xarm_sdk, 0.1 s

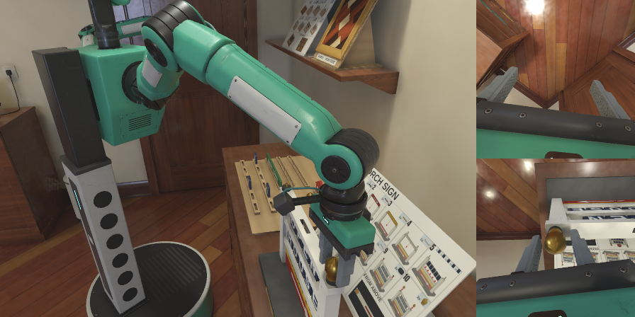R 2 -931 294, 0 0 -100, 44 90 0, 44. L 477 375 434, 0 0 -100, 0 100 0, 110. Base. Camera -369 -1130 705, 58 68 -44, 74 -67 -5
right.set_servo_cartesian([1.8, -930.5, 294.4, 179.8, 0.0, 154.1])
right.set_gripper_position(338)
left.set_servo_cartesian([476.9, 374.8, 434.0, 180.0, -0.1, 180.0])
left.set_gripper_position(850)
base.move(0.0, 0.0, 0.0)

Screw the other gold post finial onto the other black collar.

right.set_servo_cartesian([2.0, -930.6, 295.0, 179.8, -0.1, 163.6])
left.set_servo_cartesian([476.8, 374.9, 434.0, 180.0, -0.1, 180.0])
